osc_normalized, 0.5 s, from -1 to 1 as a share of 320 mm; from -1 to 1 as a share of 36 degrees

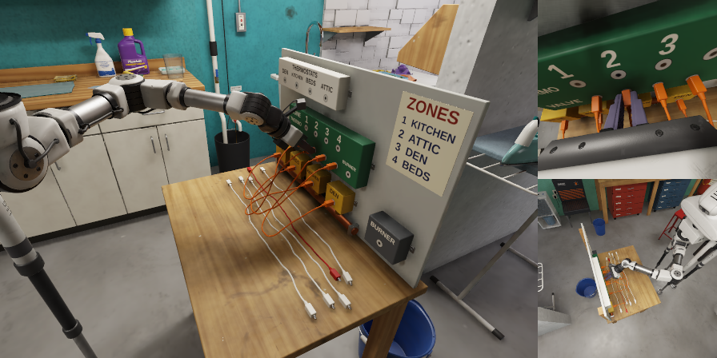R 924 63 208, 76 2 -65, 2 -100 -1, 13. Base. Camera 494 -615 585, 34 78 -52, 91 -40 0

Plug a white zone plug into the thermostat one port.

[-0.006, 0.000, 0.000, -0.003, 0.000, 0.003, 0.49, -0.001, 0.000, 0.001]
